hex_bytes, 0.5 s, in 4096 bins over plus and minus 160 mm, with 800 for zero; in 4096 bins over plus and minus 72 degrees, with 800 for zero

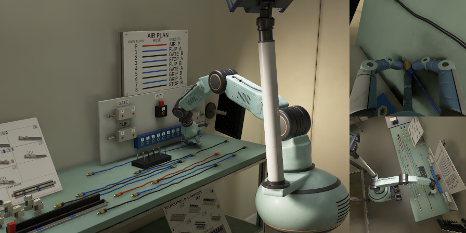R 116 652 2324, 32 83 46, -49 56 -67, 23, tips 0 -19 132, 16 9 133, -17 10 133. Base. Camera 659, 0 21 98, 100 -1 0

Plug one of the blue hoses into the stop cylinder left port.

80781B7EE7C783D859D43800800800800800800800800800800800800
